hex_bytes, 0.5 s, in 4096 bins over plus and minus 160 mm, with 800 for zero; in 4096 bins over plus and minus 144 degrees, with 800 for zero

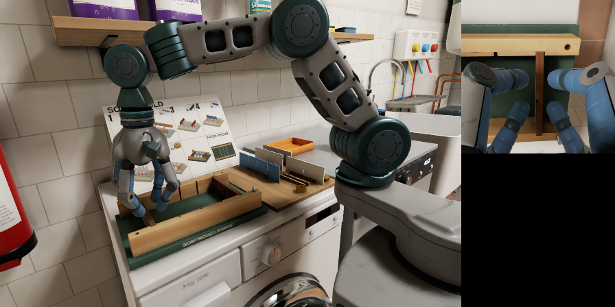R -187 233 443, -6 100 -1, -97 -6 23, 37, tips 0 -28 158, 28 0 157, 0 28 158, -28 0 158. Base. Camera 327, -2 30 95, 100 7 0

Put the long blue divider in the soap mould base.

4EE5C86A07788027F5C54800800800800800800800800800800800800800800800
